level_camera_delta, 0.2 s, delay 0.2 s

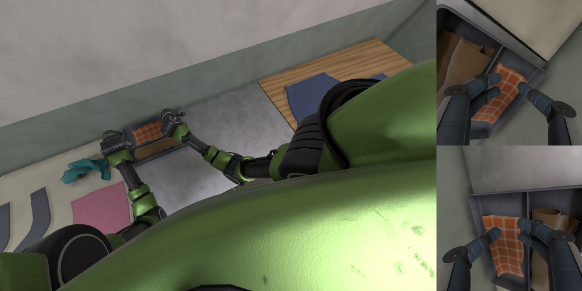R -268 739 454, -15 93 33, 39 36 -85, 24, tips 0 -21 145, 12 20 146, -12 21 146. L -515 739 335, -16 93 33, -78 -32 54, 24, tips 0 21 145, 12 -20 146, -12 -20 146. Base. Head -24 67. Camera 861, 0 92 38, 100 0 0

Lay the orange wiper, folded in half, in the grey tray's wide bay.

R587474428489513500501t500500500i500500500m500501500 L501475388493486492499t500501500i500500500m500500500 B500500500 E501499
